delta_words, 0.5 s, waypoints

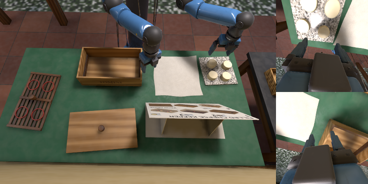R 62 692 436, 0 100 0, -86 0 -51, 56. L 474 727 559, 0 100 0, -100 0 2, 94. Base. Camera 847, 1 92 39, 100 -1 0

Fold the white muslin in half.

R right 1 tipaway 0 L right 1 down 1 tipaway 0 B528581499
